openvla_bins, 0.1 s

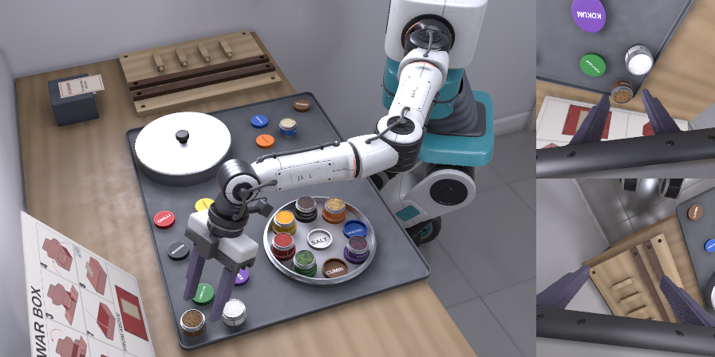R -22 -545 1616, 1 72 69, -25 67 -70, 128. L -120 230 1071, -27 87 41, 74 46 -49, 58. Base. Camera 983, -1 -72 -69

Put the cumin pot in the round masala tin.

128 128 128 128 128 128 255 124 130 127 126 129 130 116 128 128 128
